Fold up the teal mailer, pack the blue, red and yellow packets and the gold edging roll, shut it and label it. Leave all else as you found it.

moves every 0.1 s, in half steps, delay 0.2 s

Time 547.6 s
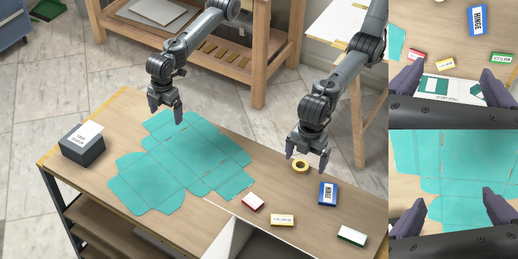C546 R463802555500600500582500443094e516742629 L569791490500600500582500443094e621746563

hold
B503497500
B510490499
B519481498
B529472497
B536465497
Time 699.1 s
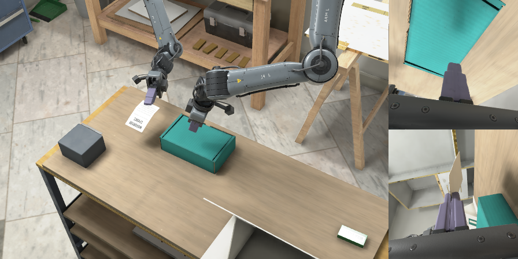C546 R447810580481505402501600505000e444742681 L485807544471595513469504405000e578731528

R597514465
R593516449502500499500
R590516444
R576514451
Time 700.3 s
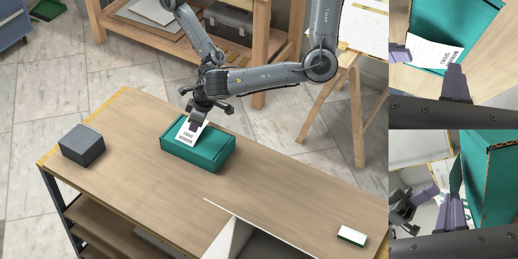C546 R488816566481507402503600506000e468755669 L485807544471595513469503405000e578731528

R497524502502498499500 L472546509488510475500
R498514501 L477542509490508478500
R501506502 L485538506490506482500
L492532503491504487500
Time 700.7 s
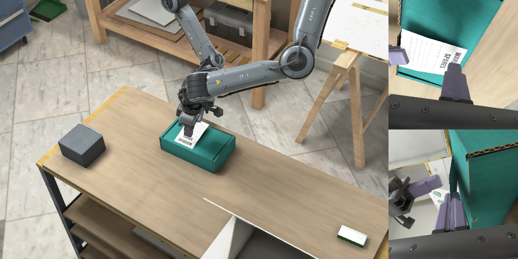C546 R487821566482508402504600507000e471755667 L480816546487599507463502407000e560730533

L496526501494502492500
L500526500497500495500
R500500500500498500516 L500524500497500495500
hold
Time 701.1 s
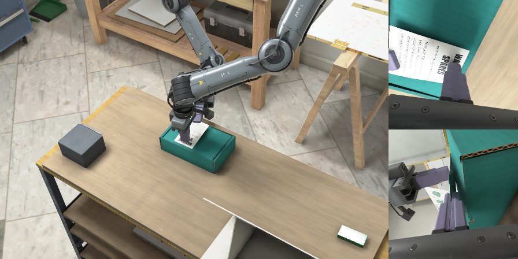C546 R487821566483508402504600508000e472756667 L477823547498600501460500408000e549729539

L500508500
hold
hold
hold
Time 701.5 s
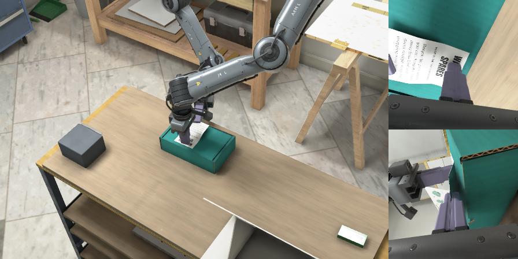C546 R487821566483508402504600507000e471755667 L477825547500600500460500408000e546729541

hold
R504500507
R506496515
R509496535
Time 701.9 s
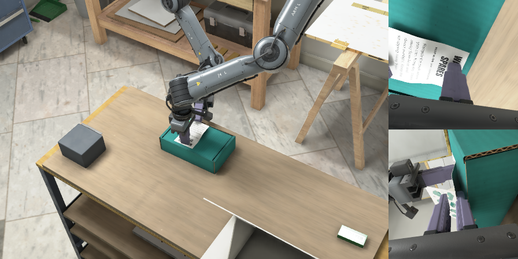C546 R487821566483508402504600507015e471755667 L477825547500600500460500408000e546729541

R509494552 L501506502
R501488558 L506496508
R490484560 L508486516
R469474562 L514488524
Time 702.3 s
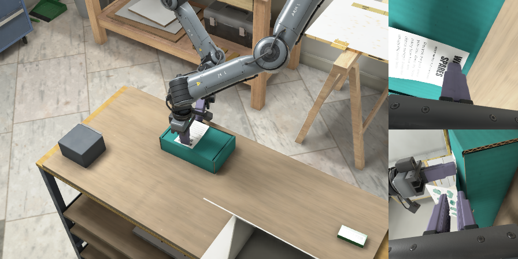C546 R489820572483508402504600508016e469755672 L477825547500600500460500408000e546729541

R452466561 L517496529
R442462564e437462545 L515512522
R443462565e443458551 L508522512
R449468554e461462553 L502516503
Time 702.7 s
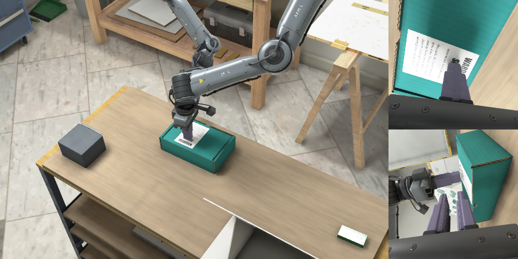C546 R483814586483509402504600508016e460750683 L480823551500600500460500408000e550731540

R462476540 L501506504
R481488522 L503496508
R494496509 L507486514
L515486522
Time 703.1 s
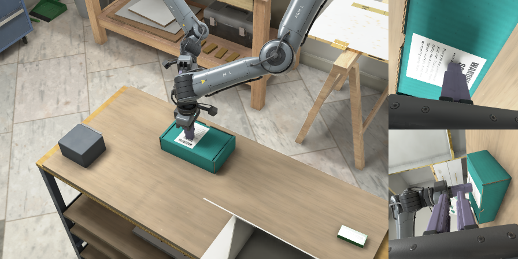C546 R472807598484508402504600508016e450741693 L481825553500600500460499408000e551732541

L519496528
L516514523
L508524512
L501516502
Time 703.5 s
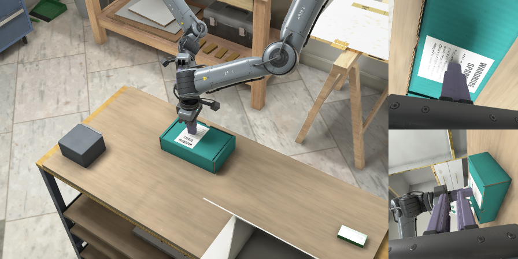C546 R471807599483508402504600508016e450741694 L484823557500600500460500408000e554734541

L501506502
L503496505
R500500500 L507486510
L510484518
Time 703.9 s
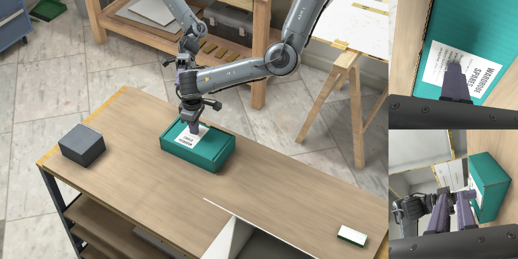C546 R471807599483508402504600508016e450741694 L485826559500600500460500408000e554735541

L513492523
L515500522
L512508518
L507516510
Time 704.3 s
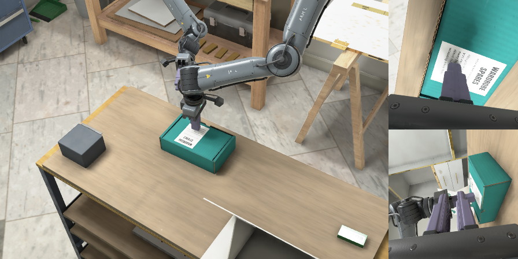C546 R471807599483508402504600508016e450741694 L487823562500600500460500408000e556736541

L503522505
L501514502
hold
hold
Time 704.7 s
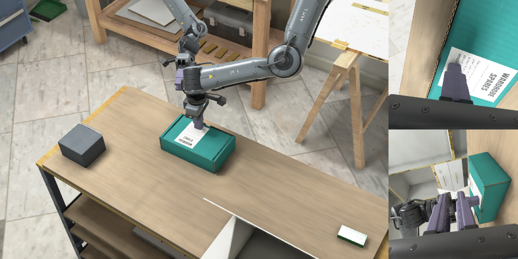C546 R471807599483508402504600508016e450741694 L489826565500600500460500408000e557737543

hold
hold
R499500503
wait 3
R500500500500500500540 L503494501505496511500
R500500500500500500540 L508478497507494522540
R502500499500500500540 L519468489509490520540
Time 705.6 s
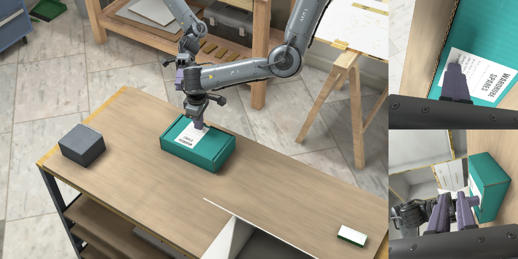C546 R471807599483508402504600508016e450741694 L489826565500600500460500408000e557737543

R500498500500502500540 L528468484508486516540
R498500501500502500540 L548468475508480512540
R503500501500500500534 L566466465511474509540e598486467
R502500499 L577466460513470508540
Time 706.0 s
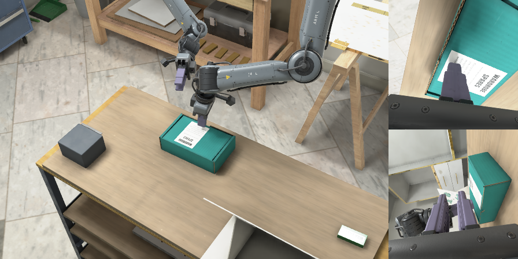C546 R471807599483508402504600508026e450741694 L492820563486599505467500405000e573738536

L576464458510470508538
L578464462510470508500
L577464460513470508500
L577464460513470508500
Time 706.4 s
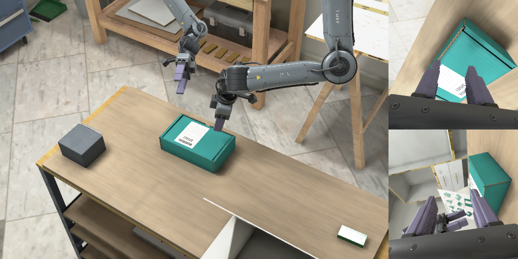C546 R471807599483508402504600508060e450741694 L508812554478597509488506401051e596734530

L572466461510470508500
L561472468509476506500
L546478476508482504500
L524488486504490502500
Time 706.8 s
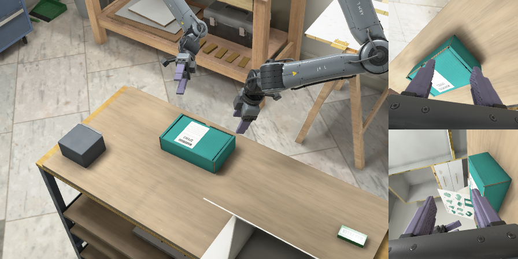C546 R471807599483508402504600508060e450741694 L525804546469595511511515402060e619725529

hold
hold
hold
hold
